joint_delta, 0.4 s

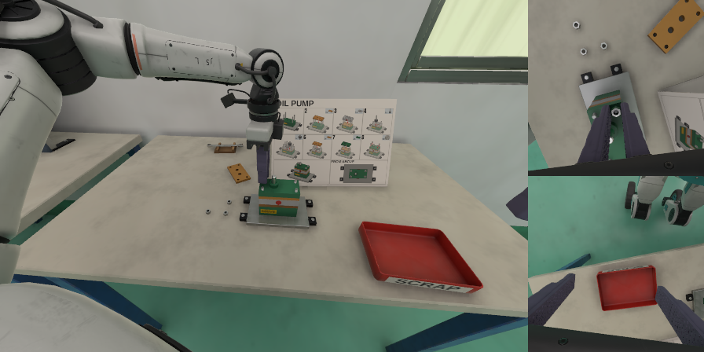R joints 145 47 -116 96 -52 103 -135, 400 -259 273, 0 1 -100, 0 100 1, 128. L joints 125 32 -122 88 -60 81 147, 502 191 124, 0 0 -100, 98 21 0, 17. Torso joints 298. Base. Head 24 38. Camera 149 35 429, 72 32 -62, 40 -92 0

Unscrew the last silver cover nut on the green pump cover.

L494505524494492522378504 E500500
